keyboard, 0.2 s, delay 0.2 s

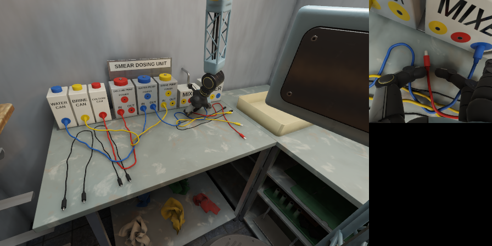R 81 519 879, -25 89 39, 73 -9 68, 18, tips 0 -21 158, 30 125 156, 0 20 160, -30 125 157. Camera 1332, 4 56 83, 100 -7 0

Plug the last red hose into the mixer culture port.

> a1 r1 w2 x1
